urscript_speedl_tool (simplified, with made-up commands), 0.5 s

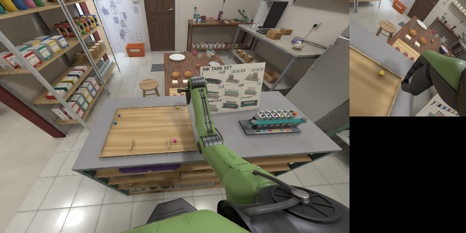R 86 502 575, 2 100 -1, -5 1 100, 3, tips 15 34 124, 16 60 125, 7 44 65, -10 42 58. Base. Camera 584, 0 75 66, 100 0 0

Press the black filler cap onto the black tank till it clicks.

speedl(in_tool([-0.175, -0.075, -0.116, 0.18, -0.10, 0.41]), a=5)
rq_move(255)
set_thumb([0.000, 0.000, 0.000])
set_index([0.000, 0.000, 0.000])
set_middle([0.000, 0.000, 0.000])
set_ring([0.000, 0.000, 0.000])
set_base([0.000, 0.000, 0.000])
